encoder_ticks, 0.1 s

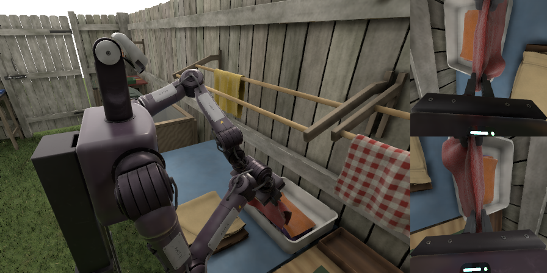R joints 10 5 -20 115 16 -91 -91, 549 -129 218, 53 6 -84, 84 9 54, 10. L joints 114 4 -123 101 -61 -14 101, 535 6 220, 53 5 -84, -84 -9 -54, 11. Torso joints 808. Base. Camera 52 -606 811, 35 83 -44, 92 -40 -1
2164,2104,1825,3358,2228,1009,1013,10,3342,2091,643,3196,1355,1884,3199,11,808,0,0,2048

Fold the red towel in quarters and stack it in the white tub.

2164,2107,1825,3358,2228,1008,1014,7,3342,2090,643,3195,1351,1885,3202,8,808,0,0,2048
